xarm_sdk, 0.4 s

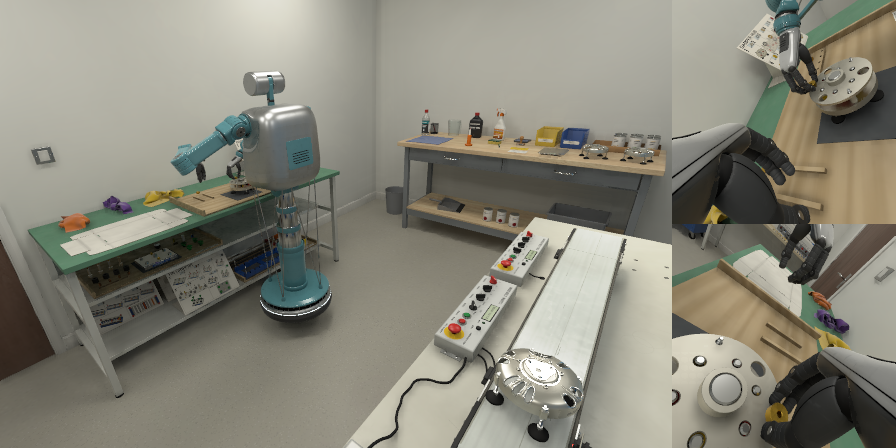R 494 7 103, 0 0 -100, 29 96 -1, 18, tips 16 30 124, 25 61 125, 6 64 125. L 431 275 165, 0 0 -100, -71 70 0, 34, tips 15 -22 124, 24 -71 125, 7 -71 125. Base. Camera -1534 1245 739, 62 -67 -41, -75 -66 -4
right.set_servo_cartesian([493.9, 6.5, 102.7, -179.7, -0.2, 163.2])
right.set_gripper_position(157)
right.move_thumb(16.0, 29.7, 124.4)
right.move_index(24.6, 61.3, 125.3)
right.move_middle(6.4, 63.5, 124.6)
left.set_servo_cartesian([431.1, 274.9, 165.2, 179.9, -0.1, -134.8])
left.set_gripper_position(299)
left.move_thumb(15.3, -22.5, 124.1)
left.move_index(23.6, -71.5, 125.4)
left.move_middle(6.6, -71.0, 124.9)
base.move(0.0, 0.0, 0.0)

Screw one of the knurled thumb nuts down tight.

right.set_servo_cartesian([493.5, 6.8, 102.8, -179.9, 0.0, 135.3])
right.set_gripper_position(26)
right.move_thumb(16.9, 39.2, 122.4)
right.move_index(23.1, 56.6, 124.2)
right.move_middle(6.3, 61.5, 124.0)
left.set_servo_cartesian([431.4, 275.1, 165.7, 179.9, -0.1, -134.8])
left.set_gripper_position(301)
left.move_thumb(15.4, -22.1, 124.2)
left.move_index(23.6, -71.9, 125.6)
left.move_middle(6.6, -71.0, 125.0)
base.move(0.0, 0.1, 0.0)
